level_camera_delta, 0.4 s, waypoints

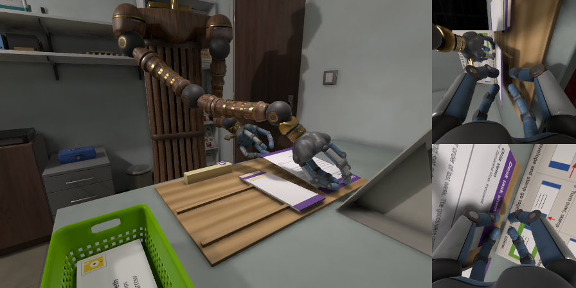R 382 288 600, 61 71 -35, 8 -50 -86, 32, tips 0 -26 179, 26 0 179, 0 26 179, -26 0 179. L 211 270 872, 51 31 -81, -72 67 -19, 37, tips 0 29 179, 28 0 179, 0 -28 179, -28 0 178. Base. Camera 330, -1 26 96, 100 2 0

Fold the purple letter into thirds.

R500500500500500500500t500499500i500500500m500500500r500500500 L511503485499500499493t500495500i495500500m500504500r504500500 B500500500
